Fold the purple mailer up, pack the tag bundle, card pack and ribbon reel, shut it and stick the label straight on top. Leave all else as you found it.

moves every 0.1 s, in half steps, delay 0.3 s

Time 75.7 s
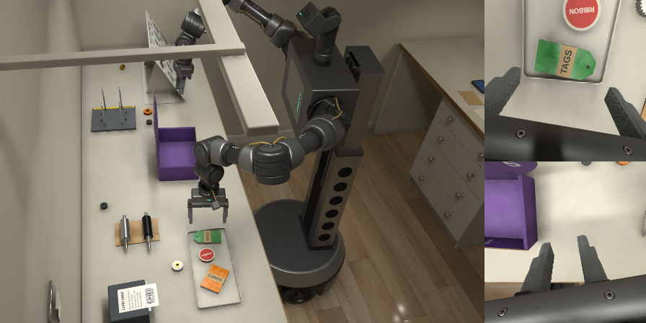C544 R456786649488598488462507592030e495700709 L496815499501599486400500490104e539720478

hold
L500502500
L503500501
hold
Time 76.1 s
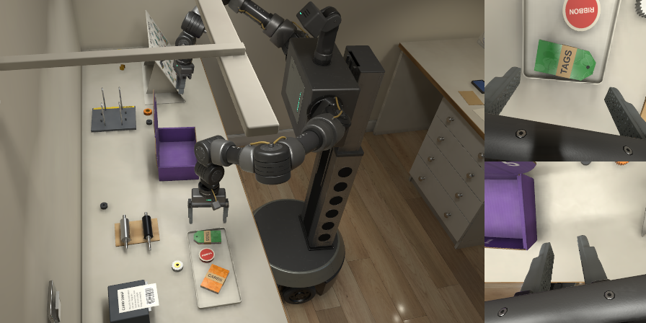C544 R456786649488598487462507592030e495700709 L496814500501599486400499491104e539720478

hold
hold
hold
L500532487e496512500
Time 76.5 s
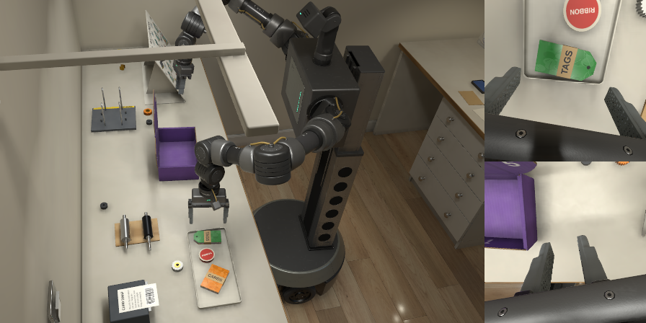C544 R456786649488598487462507592030e495700709 L496814500501599486400499491104e539720478

L501560478
L502570478499498498500
L501558485
L500548494
L500538500e500538494
